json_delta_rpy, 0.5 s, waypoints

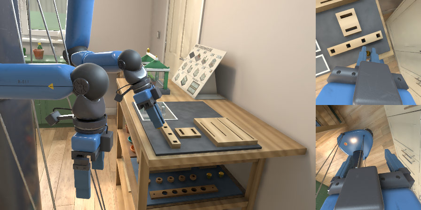R 225 -235 45, 0 0 -100, 0 -100 0, 94. L 365 53 71, 49 -10 -86, -20 -98 0, 15. Base. Camera 374 -694 393, -2 94 -33, 100 5 8

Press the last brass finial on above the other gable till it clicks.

{"right": {"position": {"x": 0.0, "y": 0.1, "z": 0.0}}, "left": {"position": {"x": 11.0, "y": 182.8, "z": 78.3}, "rotation": {"roll": -0.1, "pitch": 0.0, "yaw": 18.4}, "grip": 0.00}, "base": {"forward": -0.1, "left": 0.1, "turn_left": 0.0}}
